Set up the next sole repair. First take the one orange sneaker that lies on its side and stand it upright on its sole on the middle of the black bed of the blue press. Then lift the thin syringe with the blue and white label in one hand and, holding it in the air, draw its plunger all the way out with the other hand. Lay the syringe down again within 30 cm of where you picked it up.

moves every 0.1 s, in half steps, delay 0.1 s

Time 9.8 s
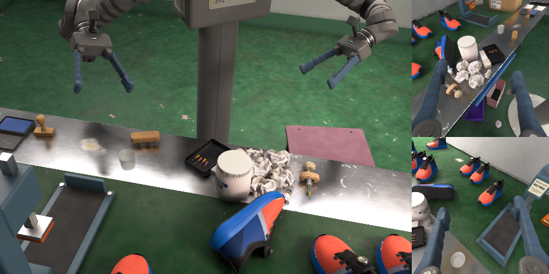C542 R441660470536538415419468452124e390680591 L585677515421544456463524590124e658668622

hold
L493502484500498498500
L482504462501496496500
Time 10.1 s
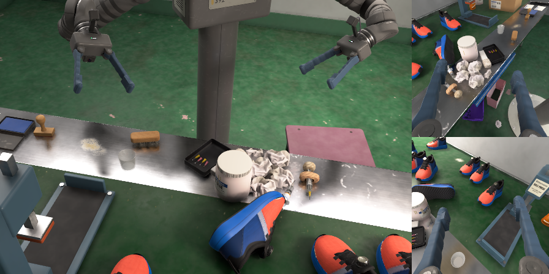C542 R441659470536538415419468452124e390680591 L584677515422544456463524590124e658668621

L467506435501492494500
L456508415499488492500
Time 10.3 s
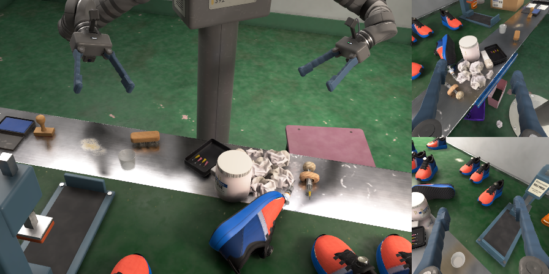C542 R441660470536538415418468452124e390680591 L583677511423545455462524590124e657668619

L451510400500486490500
L446510391500486488500
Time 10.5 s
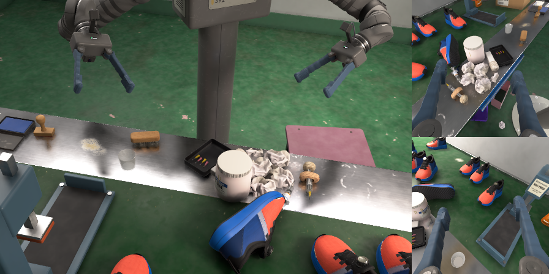C542 R441660470536538415418468452124e390680591 L577678501426548452459525588124e654670607

L445510387500484488500
L443510386500484486500e444502391
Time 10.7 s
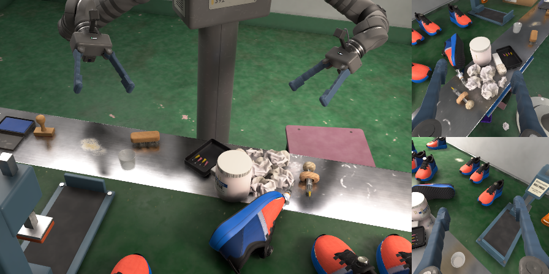C542 R441660470536538415418468452124e390680591 L572679491430550449457526586124e650670597

L445510387500484486500
L445510385500484486500
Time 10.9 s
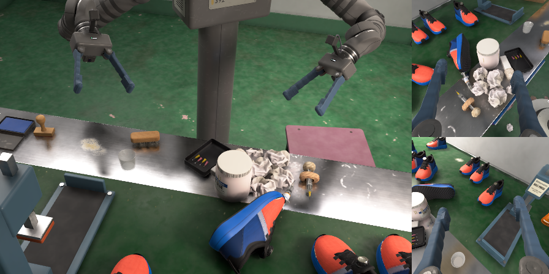C542 R441660470536538415418468452124e390680591 L567680480435554447454528584124e644670587

L445512385500482488500
L445514387500482488500
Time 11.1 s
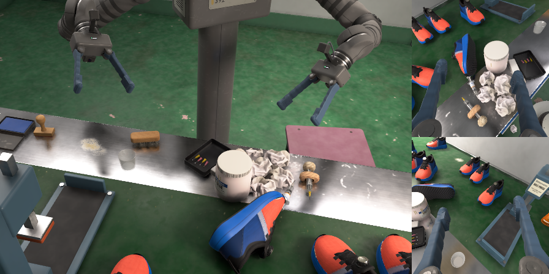C542 R441660470536538415418468452124e390680591 L562681470439556444451529582124e638669578

L446522391498484487500
L448530393498484487500
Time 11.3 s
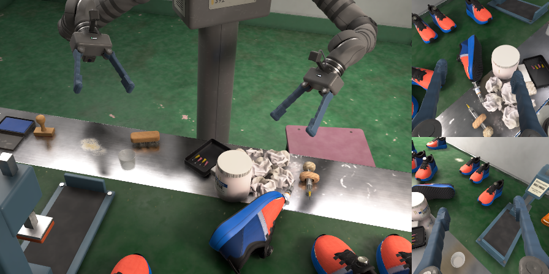C542 R440660470536538415418468452124e390680591 L557683460444558441448531580124e631668570

L451546398500484488500
L454560405500486490500
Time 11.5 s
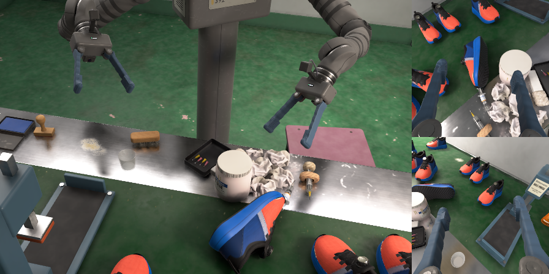C542 R441660470536538415418468452124e390680591 L553686451449560439446533578124e623667563

L457570409500486490500
L458574413500488490500
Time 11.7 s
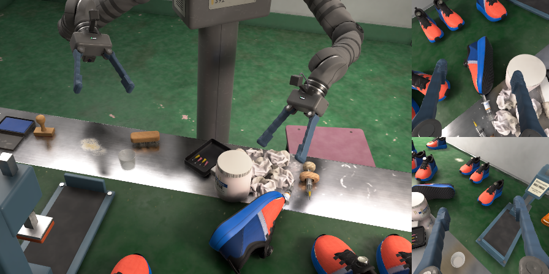C542 R441660470536538415418468452124e390680591 L549692442453562437444534576124e614667558

L462570424499488492500
L469560436499490492500
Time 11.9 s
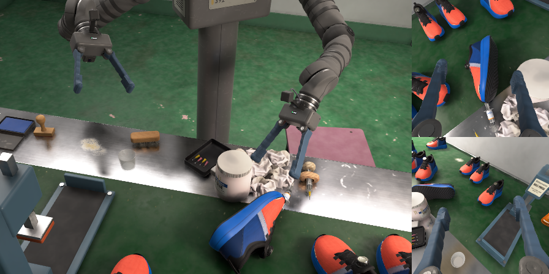C542 R440660470536538415418468452124e390680591 L545699435456563436443535574124e605666553

L481542456499492494500
L490522476
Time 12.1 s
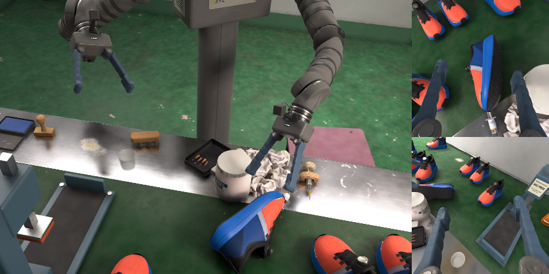C542 R440660470536538415418468452124e390680591 L542703430459564435442537573124e599665551

hold
hold
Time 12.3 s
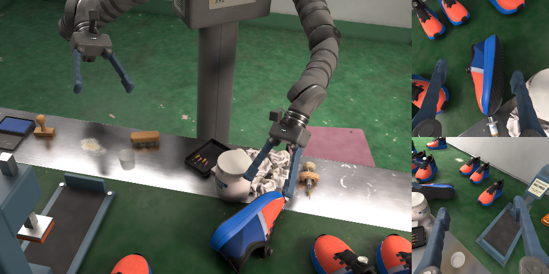C542 R441660470536538415419468452124e390680591 L542704429460564435442537572124e597665550

hold
L500504500
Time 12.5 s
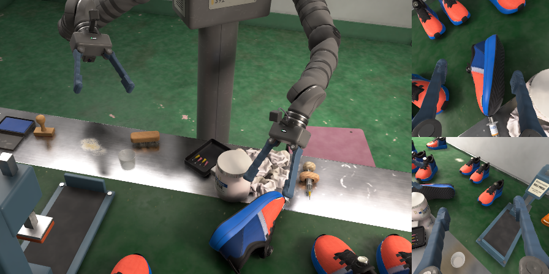C542 R440660470536538415419468452124e390680591 L542704429460564434441537572124e597665550

L498518498
L497536495
